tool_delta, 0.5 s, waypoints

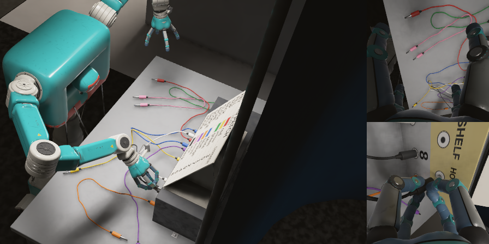R 68 1387 908, 65 70 -28, 16 -49 -85, 8, tips 0 -16 122, 5 0 117, 0 6 117, -16 0 122. L 64 1216 1555, 15 99 -7, 93 -12 35, 126, tips 0 73 123, 73 0 123, 0 -73 123, -72 0 123. Base. Camera 1513, 10 74 66, 99 -13 0

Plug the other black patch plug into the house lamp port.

R514514520501500500492t500520487i484500488m500483488r529498480 L500500500t500500500i500500500m500500500r500500500 B500500500
